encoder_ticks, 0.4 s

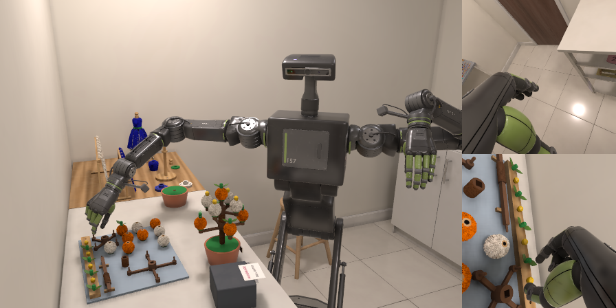R joints 51 91 -69 81 80 -28 -10, 451 -648 84, 10 -32 -94, 99 6 8, 20, tips 15 23 124, 15 71 125, 6 44 72, -10 39 64, -22 40 57. L joints 37 96 5 135 97 -89 46, 317 324 330, 0 0 -100, -100 0 0, 96, tips 15 12 123, 21 -106 124, 4 -106 125, -13 -107 122, -28 -104 102. Torso joints 397. Base. Camera 1459 177 721, -91 -31 -29, -32 95 -1
2631,3081,1261,2973,2963,1732,1933,20,15,23,124,15,71,125,6,44,72,-10,39,64,-22,40,57,2466,3136,2105,3587,3156,1032,2566,96,15,12,123,21,-106,124,4,-106,125,-13,-107,122,-28,-104,102,397,0,0,2048

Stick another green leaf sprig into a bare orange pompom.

2658,2985,1304,2802,3195,1682,1569,20,15,23,124,15,71,125,6,44,74,-10,40,66,-21,39,59,2469,3135,2104,3587,3156,1029,2566,96,15,12,123,21,-106,124,4,-106,125,-13,-107,122,-28,-104,102,397,0,0,2048
